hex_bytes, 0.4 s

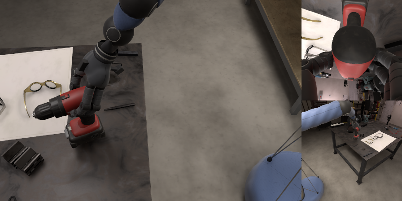R -214 691 497, -52 82 -23, 40 0 -92, 53, tips 0 -38 176, 15 36 178, -15 39 178. Camera 1822, 0 81 59, 100 -1 0

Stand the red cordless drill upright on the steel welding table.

83E7857D9800800800BEA800800800800800800800800800
